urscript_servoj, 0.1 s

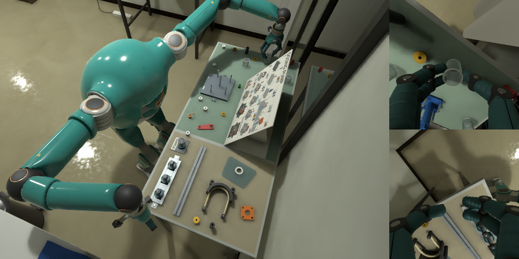R joints 120 104 -78 109 107 -93 -134, 458 -393 117, 0 0 -100, -98 22 0, 24, tips 0 -21 130, 12 20 131, -12 20 131. L joints 104 114 -89 75 -70 81 30, 413 657 46, -1 0 -100, 69 73 0, 23, tips 0 20 145, 12 -20 146, -12 -20 146. Torso joints 319. Base. Camera 690 -416 965, -30 41 -86, 81 59 0
servoj([2.1000, 1.8219, -1.3577, 1.9095, 1.8605, -1.6295, -2.3438]) # right
rq_move(207) # right
set_thumb([0.000, -0.021, 0.130]) # right
set_index([0.012, 0.020, 0.131]) # right
set_middle([-0.012, 0.020, 0.131]) # right
servoj([1.8233, 1.9950, -1.5471, 1.3130, -1.2230, 1.4062, 0.5278]) # left
rq_move(208) # left
set_thumb([0.000, 0.020, 0.145]) # left
set_index([0.012, -0.020, 0.146]) # left
set_middle([-0.012, -0.020, 0.146]) # left
set_torso([0.319])
set_base([0.000, 0.000, 0.0000])

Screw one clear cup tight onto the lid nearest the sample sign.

set_thumb([0.000, -0.020, 0.130]) # right
set_index([0.012, 0.019, 0.131]) # right
servoj([1.8361, 2.0034, -1.5155, 1.3130, -1.2366, 1.4487, 0.5345]) # left
rq_move(239) # left
set_thumb([0.000, 0.005, 0.140]) # left
set_index([0.012, -0.008, 0.142]) # left
set_middle([-0.012, -0.007, 0.143]) # left
set_base([0.000, 0.000, -0.0001])
